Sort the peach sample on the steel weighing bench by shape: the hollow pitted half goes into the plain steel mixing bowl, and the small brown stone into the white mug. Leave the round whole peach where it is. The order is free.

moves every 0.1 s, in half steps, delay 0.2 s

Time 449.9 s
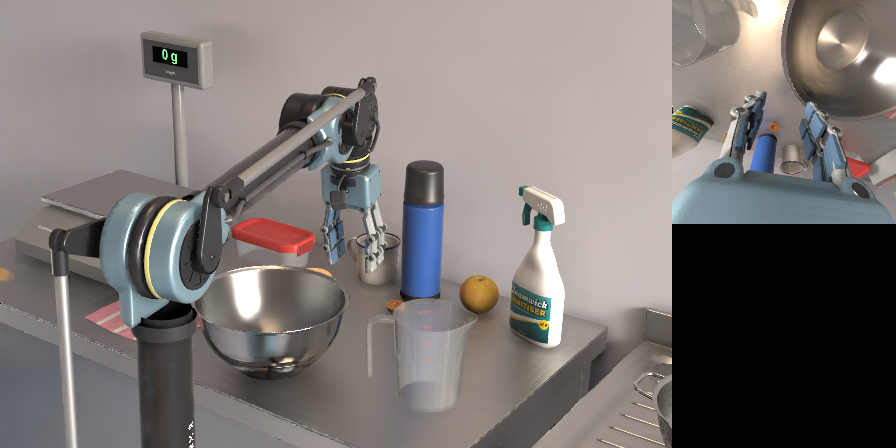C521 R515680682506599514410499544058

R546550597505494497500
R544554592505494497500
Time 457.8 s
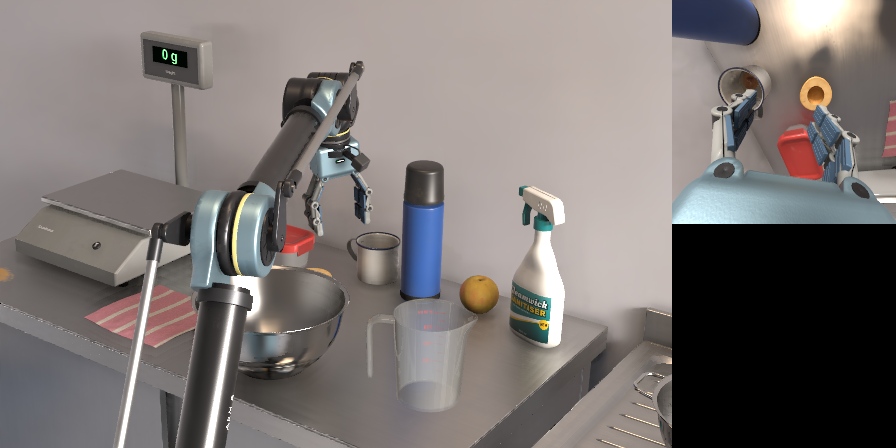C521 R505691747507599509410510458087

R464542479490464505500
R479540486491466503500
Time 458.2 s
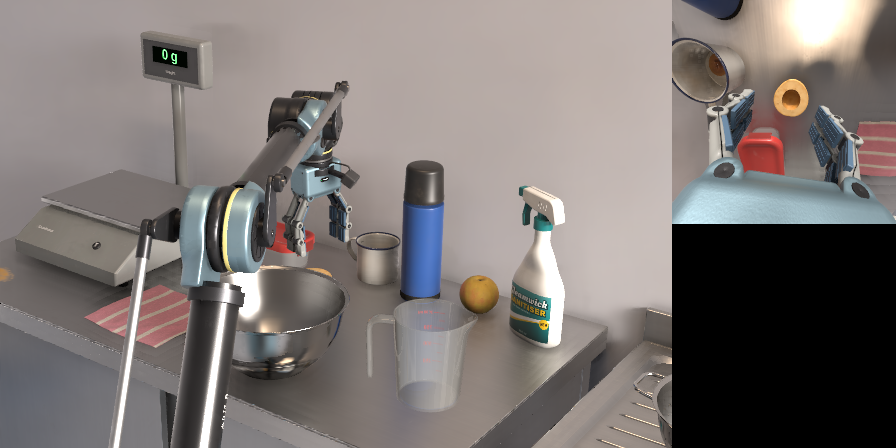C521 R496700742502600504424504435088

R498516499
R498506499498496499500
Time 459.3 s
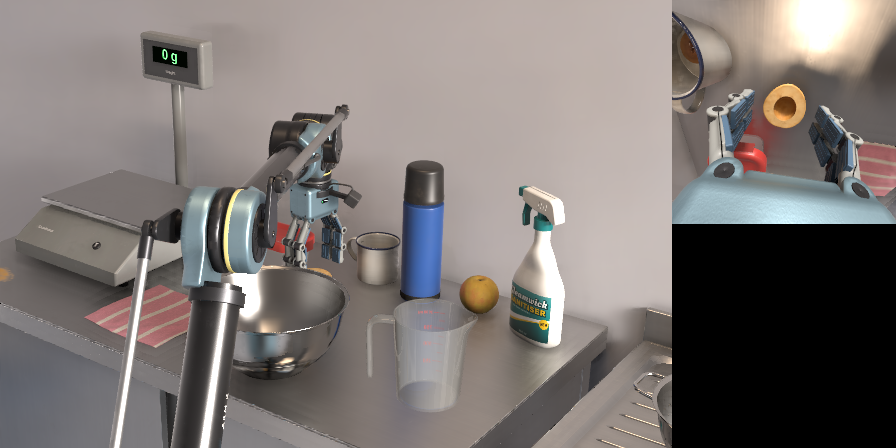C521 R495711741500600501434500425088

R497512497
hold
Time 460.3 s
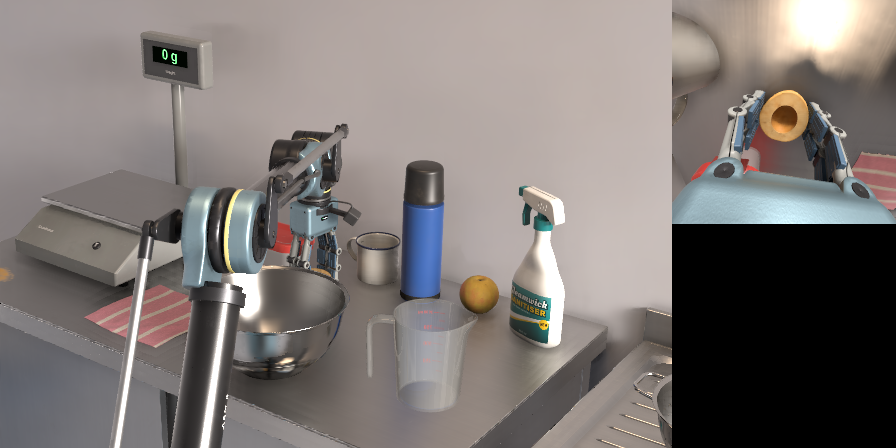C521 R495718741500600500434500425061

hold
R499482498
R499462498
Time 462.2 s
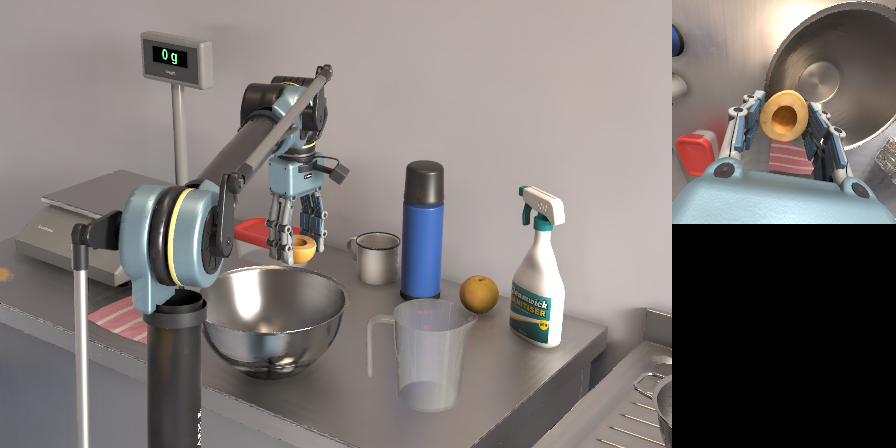C521 R488681687500600501434500425061

R467564428
R476574447
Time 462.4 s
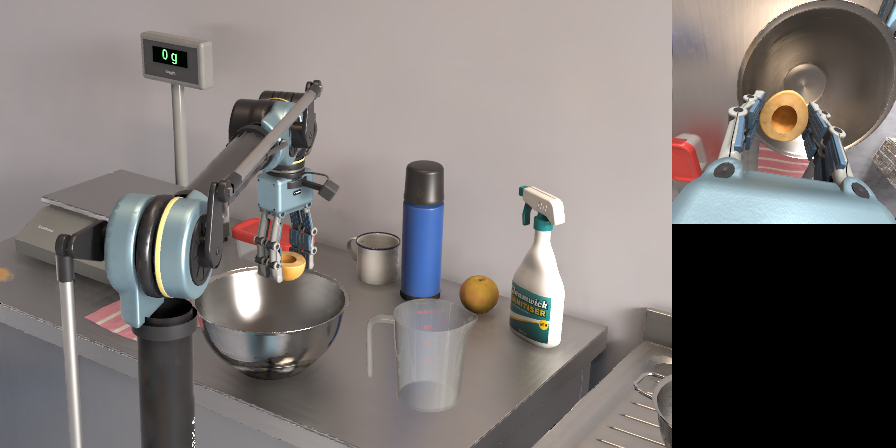C521 R485684680500600501434500425061

R484574468
R492562485
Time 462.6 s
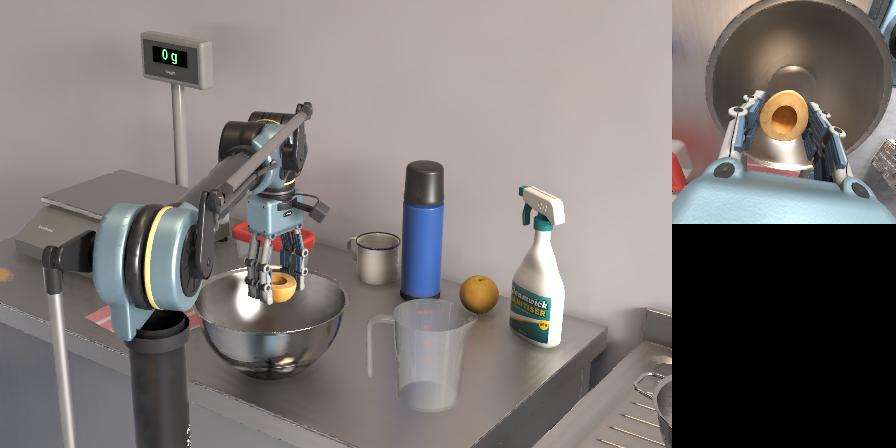C521 R481692671500600500434500425061

R497544495
R499528498
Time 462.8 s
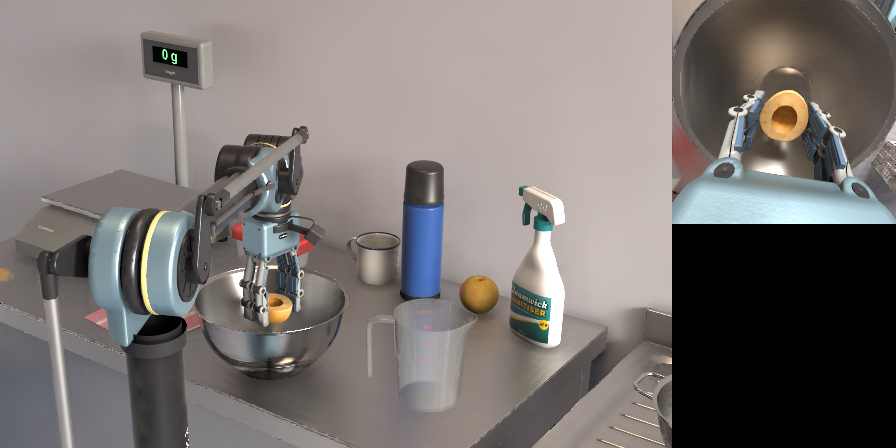C521 R480700669500600500434500425061

R497512497
hold
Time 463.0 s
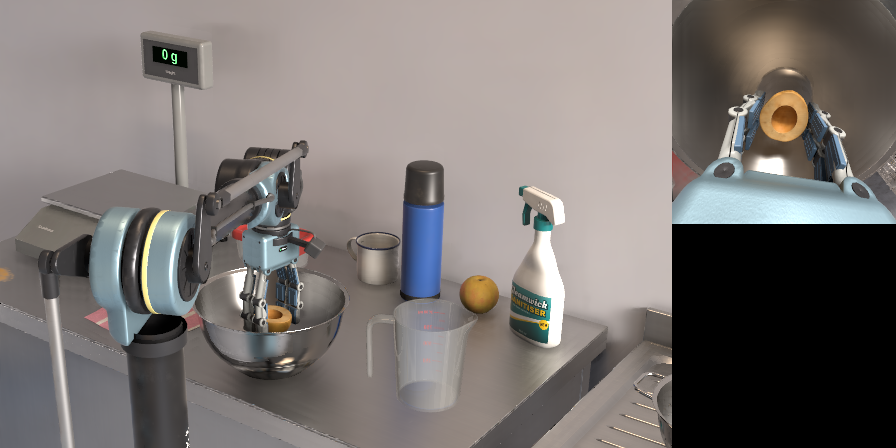C521 R480704669499600500434500425061

hold
hold
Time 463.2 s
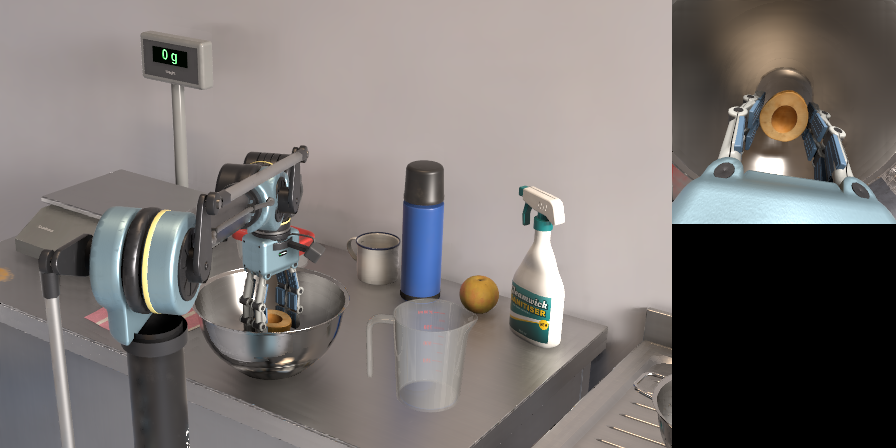C521 R480706668499600500434499425061

R500512500
R500526500501500498500
R501540498
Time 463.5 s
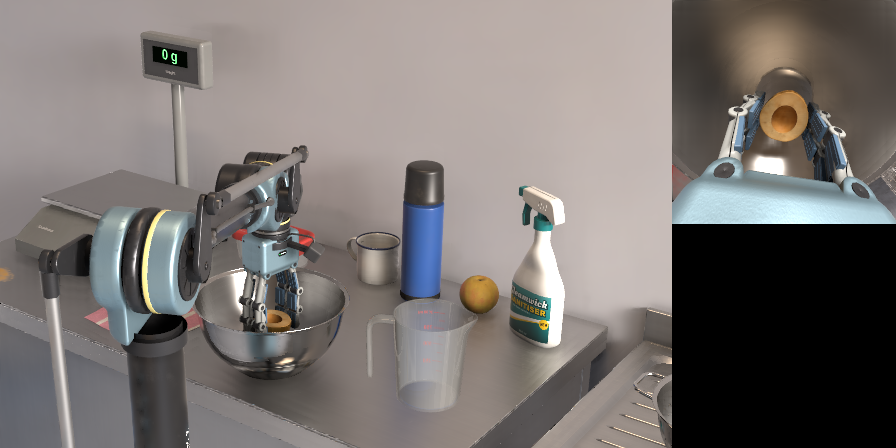C521 R480706668499600500434499425061

R499542498
R499536498
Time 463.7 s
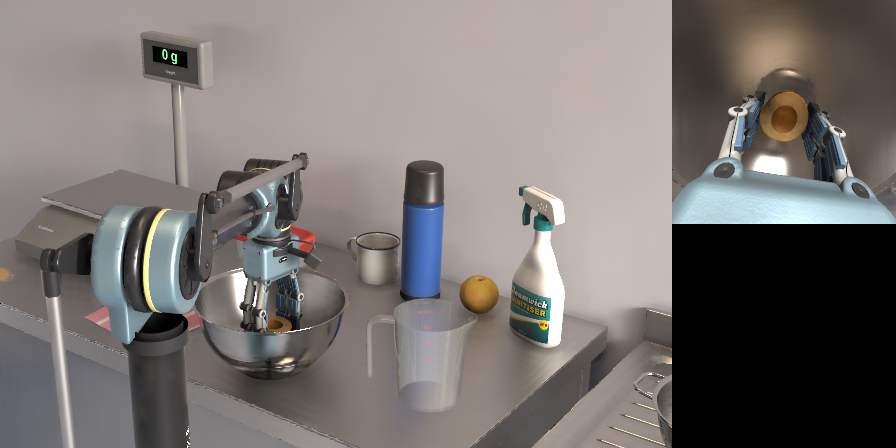C521 R480709669500600500434500425061

R498524499500500500517
hold
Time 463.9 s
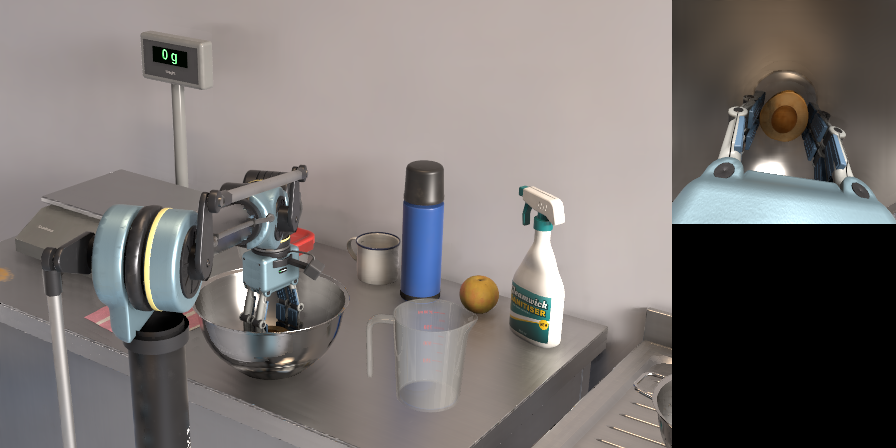C521 R480714669500600500434500425061

hold
R499496498
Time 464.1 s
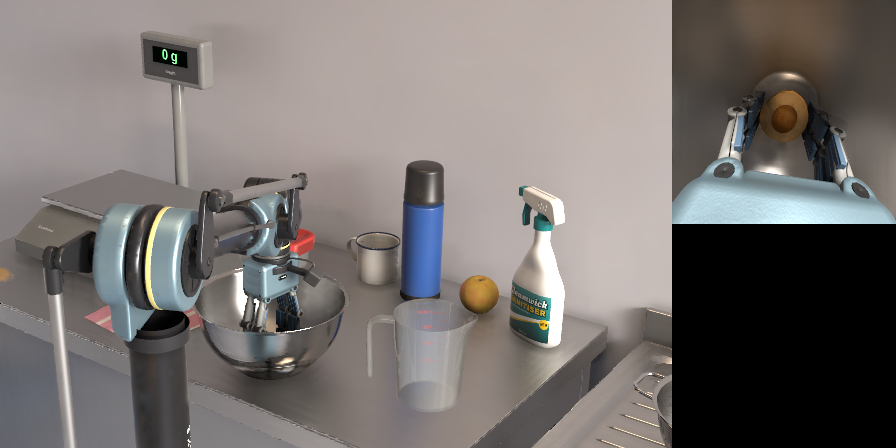C521 R480716669500600500434500425068

R499498498
hold
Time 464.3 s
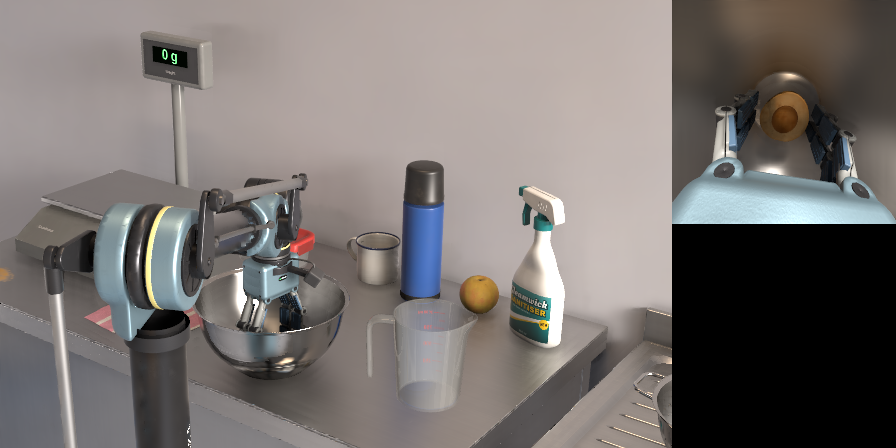C521 R480716669500600500434500425078

hold
R498478499
R499456498
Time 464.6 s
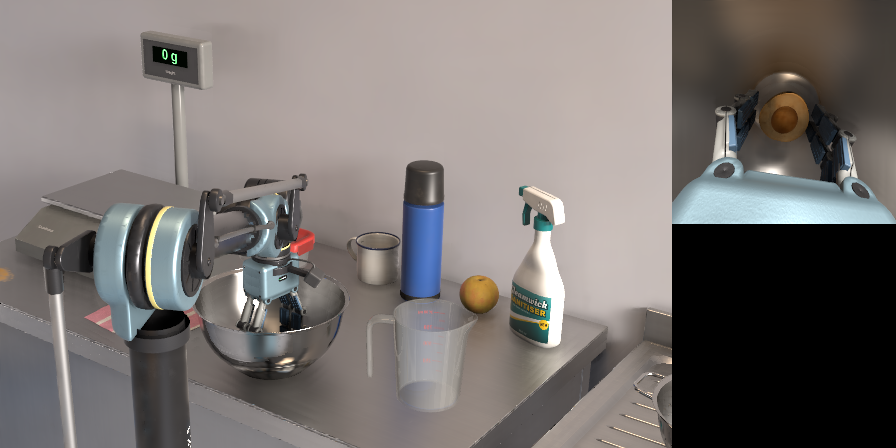C521 R480716669500600500434500425078

R498426493
R497404489
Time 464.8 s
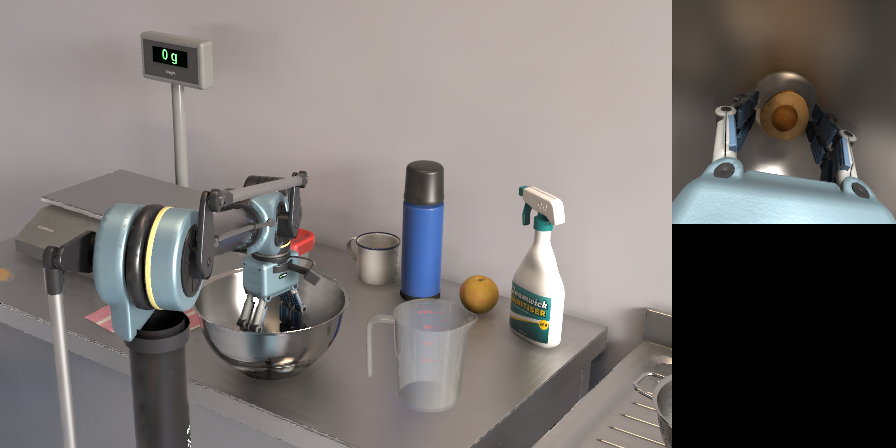C521 R480714669500600500434500425078

R493390481
R493386473
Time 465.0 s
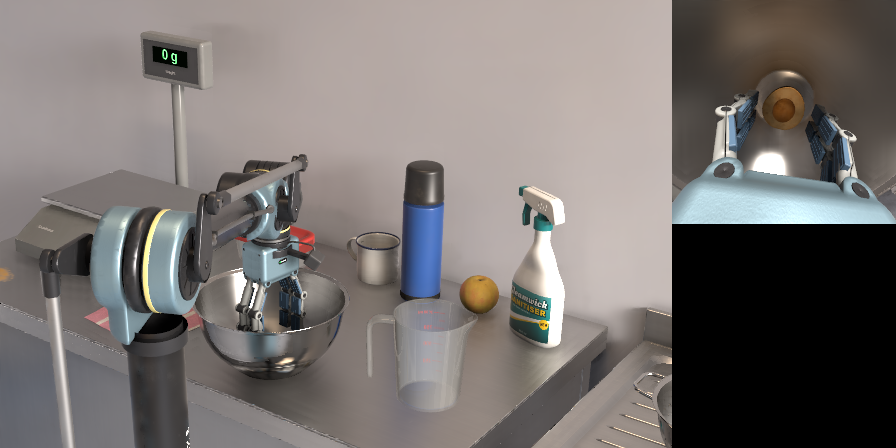C521 R480709668500600500434500425078

R493388469
R493392467
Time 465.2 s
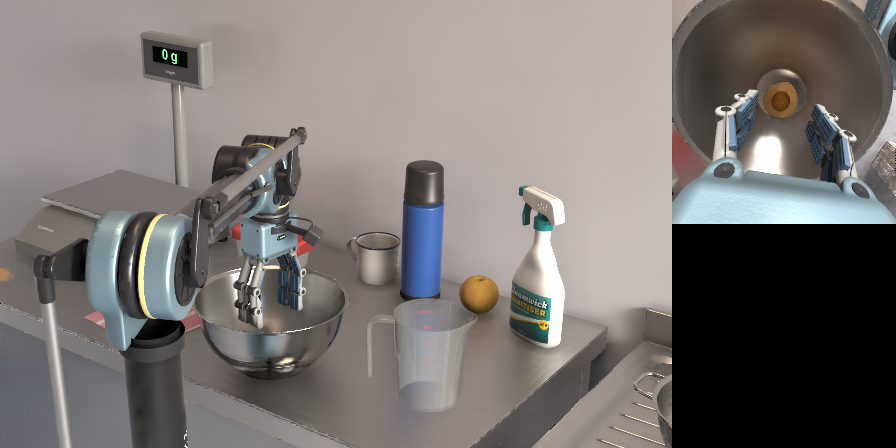C521 R480695666500600500434500425078

R493408469
R492424471
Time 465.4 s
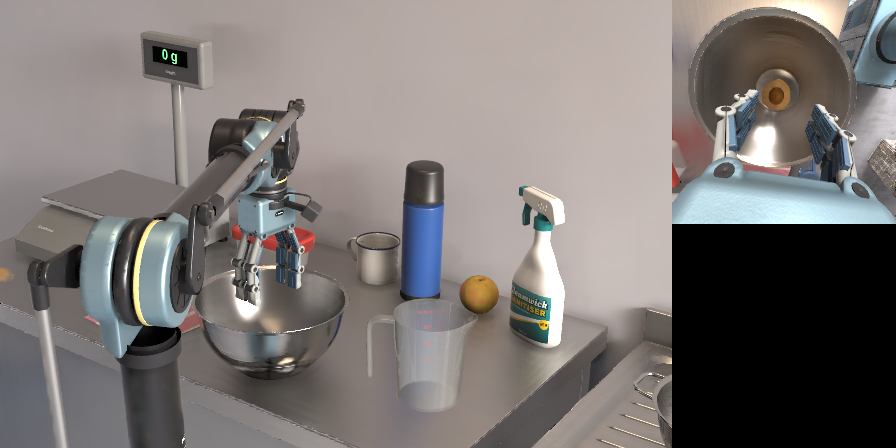C521 R479684663500600500434500425078

R494448479
R496464486
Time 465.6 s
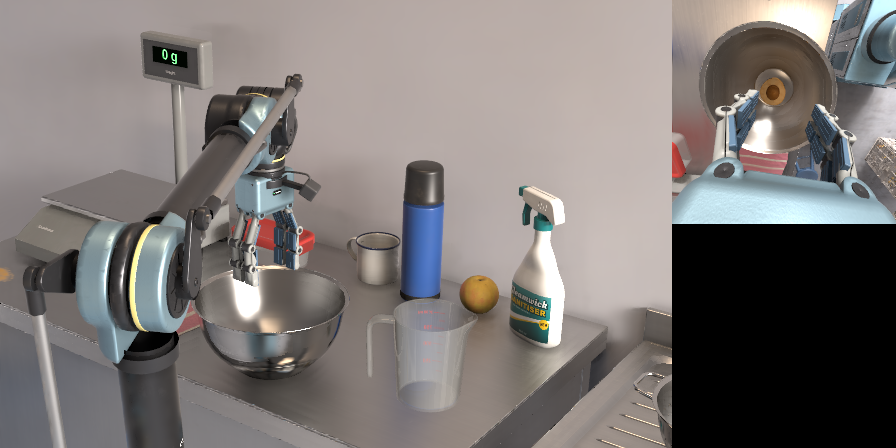C521 R479677661500600500434500425078

R498482493
R497492495
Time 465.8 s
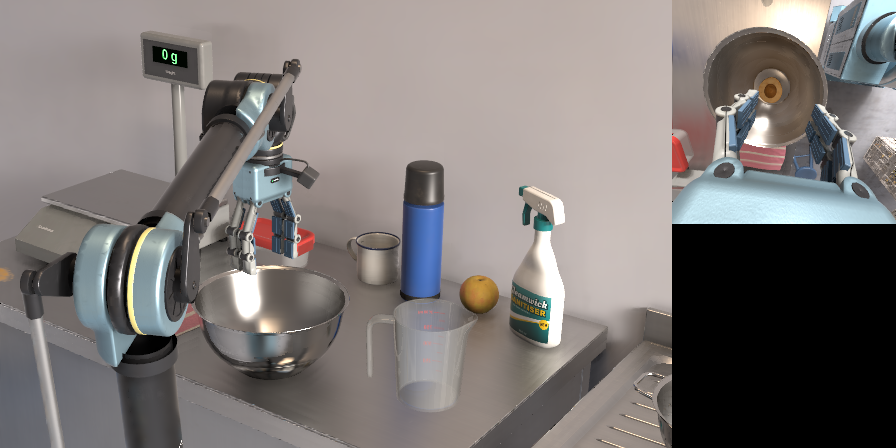C521 R478670658500600500434500425078

hold
hold
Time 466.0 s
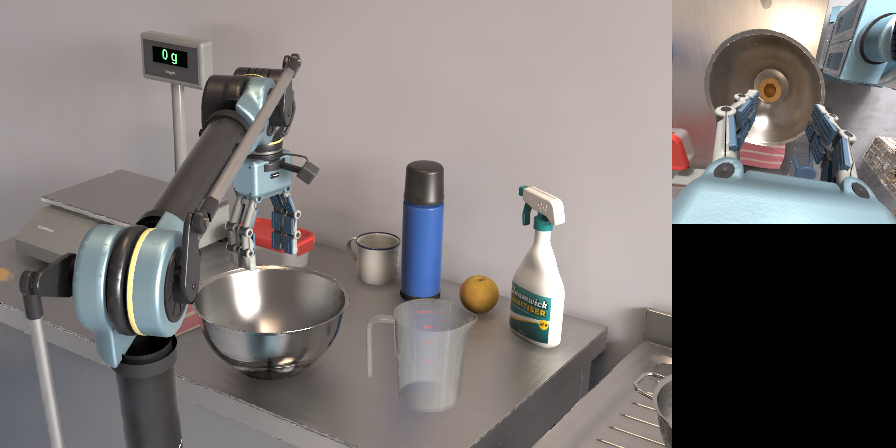C521 R478669658500600500434500425078

hold
hold
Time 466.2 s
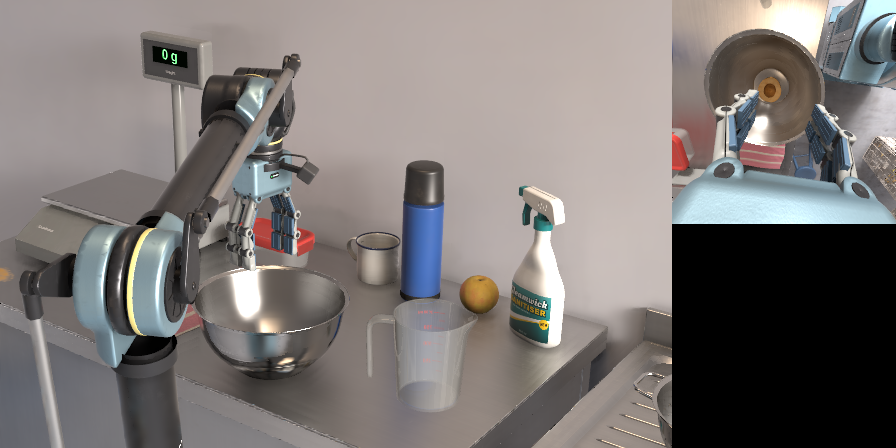C521 R478669658500600500434500425078

hold
hold
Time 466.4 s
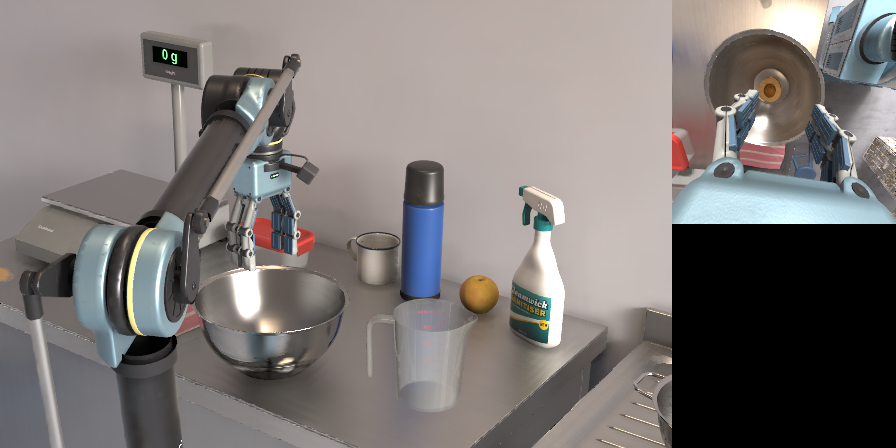C521 R478669658500600500434500425078

hold
hold
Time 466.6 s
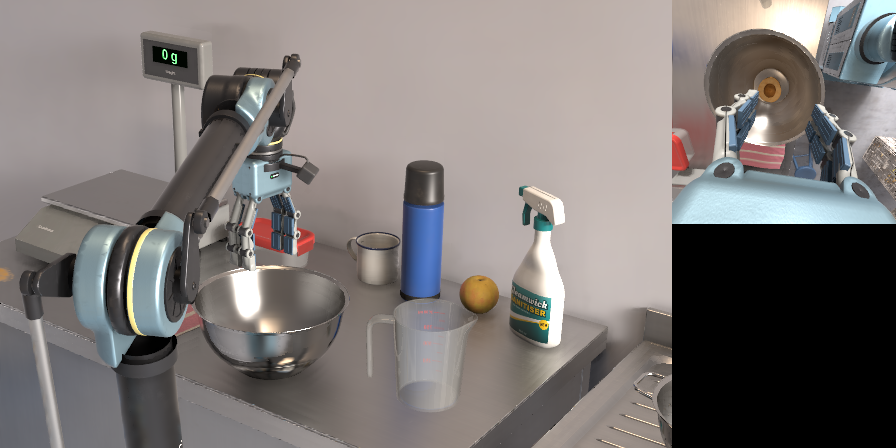C521 R478669658500600500434500425078

hold
hold
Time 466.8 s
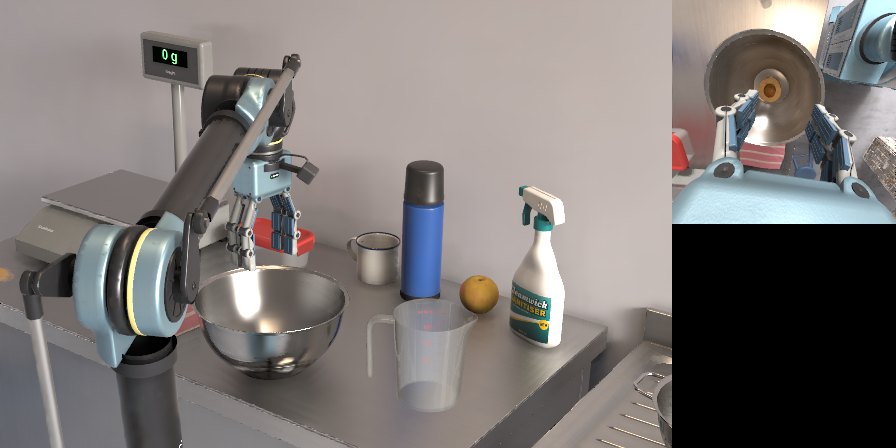C521 R478669658500600500434500425078

done
